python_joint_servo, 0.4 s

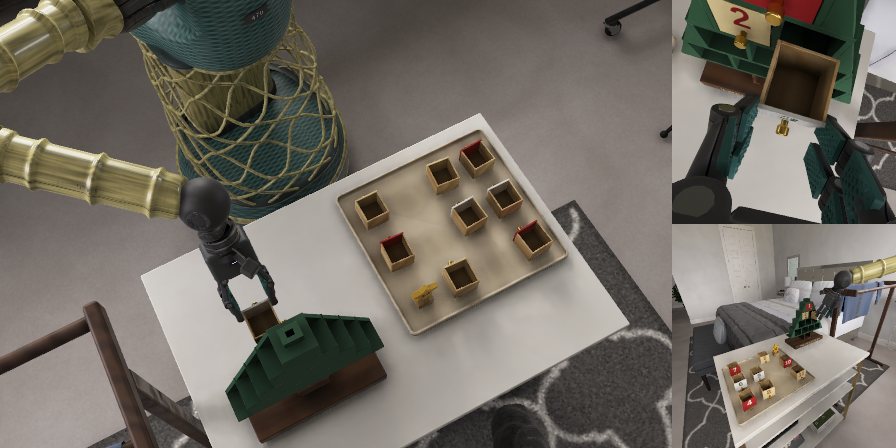R joints 145 59 35 116 -93 -61 62, 731 -388 233, 43 -8 -90, -19 -98 0, 53. Torso joints 536. Base. Camera 1206 -472 1491, -36 21 -91, 62 78 -6
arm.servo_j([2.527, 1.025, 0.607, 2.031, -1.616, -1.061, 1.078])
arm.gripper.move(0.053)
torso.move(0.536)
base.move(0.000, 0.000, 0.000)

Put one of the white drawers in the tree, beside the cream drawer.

arm.servo_j([2.523, 1.018, 0.607, 2.024, -1.617, -1.058, 1.077])
arm.gripper.move(0.048)
